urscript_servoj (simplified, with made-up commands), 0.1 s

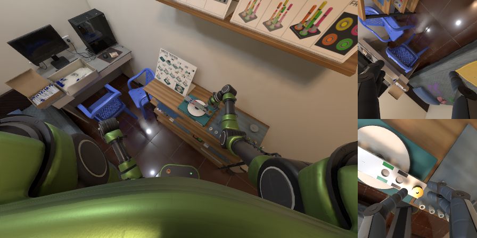R joints 6 26 61 37 -93 82, 618 -217 137, 1 -5 -100, 4 -100 5, 38, tips 0 -28 145, 12 28 146, -12 27 146. L joints 35 -18 124 -26 -106 -32, 327 461 215, 42 39 -82, -90 5 -44, 126, tips 0 75 145, 12 -74 147, -12 -74 147. Torso joints 816. Base. Camera 96 5 981, 44 4 -90, 8 -100 0
right: servoj([0.1031, 0.4573, 1.0685, 0.6440, -1.6166, 1.4251])
right: rq_move(177)
right: set_thumb([0.000, -0.028, 0.145])
right: set_index([0.012, 0.028, 0.146])
right: set_middle([-0.012, 0.027, 0.146])
left: servoj([0.6126, -0.3074, 2.1649, -0.4460, -1.8478, -0.5611])
left: rq_move(0)
left: set_thumb([0.000, 0.075, 0.145])
left: set_index([0.012, -0.074, 0.147])
left: set_middle([-0.012, -0.074, 0.147])
set_torso([0.816])
set_base([0.000, 0.000, 0.0000])

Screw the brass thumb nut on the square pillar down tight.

right: servoj([0.0974, 0.5061, 0.9524, 0.5948, -1.7469, 1.1469])
right: rq_move(196)
right: set_thumb([0.000, -0.024, 0.144])
right: set_index([0.012, 0.024, 0.146])
right: set_middle([-0.012, 0.023, 0.146])
left: servoj([0.6136, -0.3086, 2.1663, -0.4459, -1.8475, -0.5618])
